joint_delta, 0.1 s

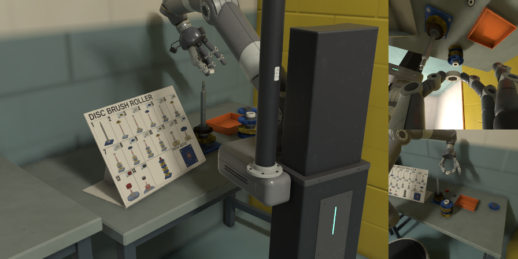R joints -15 41 -23 62 -57 134 -4, 605 -59 296, -44 -34 -83, 61 -79 0, 30, tips 0 -28 176, 30 97 176, 0 25 178, -30 97 176. Torso joints 638. Base. Camera -873 792 651, 83 -44 -34, -47 -88 0

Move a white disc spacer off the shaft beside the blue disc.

R531525517466502420436485t500510497i500500500m500486496r500500500 B500500500
